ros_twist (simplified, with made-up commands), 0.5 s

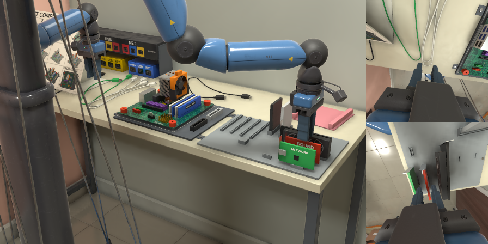R 328 -595 918, 0 0 -100, 100 0 0, 24. L 349 225 934, 0 0 -100, 0 -100 0, 26. Base. Camera -798 -1001 1489, 74 53 -42, 58 -82 -3

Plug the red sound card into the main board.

right_twist: {linear: {x: 0.003, y: 0.001, z: -0.041}, angular: {x: 0.02, y: -0.01, z: 0.00}}
right_gripper: {position: 0.016}
left_twist: {linear: {x: 0.000, y: 0.000, z: 0.000}, angular: {x: 0.00, y: 0.00, z: 0.00}}
left_gripper: {position: 0.026}
cmd_vel: {linear: {x: 0.000, y: 0.000}, angular: {z: 0.000}}
